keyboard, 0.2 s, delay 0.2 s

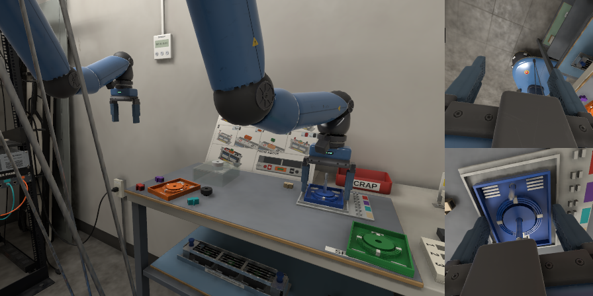R 282 226 583, 0 100 0, 89 0 -45, 94. L -391 84 941, 0 100 0, 94 0 -33, 94. Base. Camera 261, 1 20 98, 100 -3 0

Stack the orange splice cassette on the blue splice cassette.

R> a2 r20
